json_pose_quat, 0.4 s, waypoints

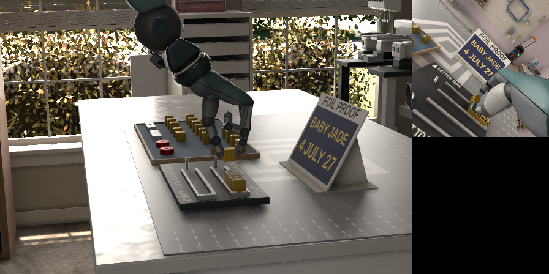R 82 -605 80, 0 0 -100, 1 -100 0, 6, tips 15 32 124, 16 62 125, 7 45 62. Base. Camera -1014 -362 348, 96 -18 -22, -19 -98 -2
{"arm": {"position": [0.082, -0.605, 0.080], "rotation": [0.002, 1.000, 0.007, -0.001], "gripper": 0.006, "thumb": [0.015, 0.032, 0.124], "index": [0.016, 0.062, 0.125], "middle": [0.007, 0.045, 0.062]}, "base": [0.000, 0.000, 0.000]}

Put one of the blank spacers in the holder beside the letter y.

{"arm": {"position": [0.081, -0.605, 0.058], "rotation": [0.004, 1.000, 0.002, 0.003], "gripper": 0.000, "thumb": [0.016, 0.044, 0.121], "index": [0.017, 0.051, 0.122]}}
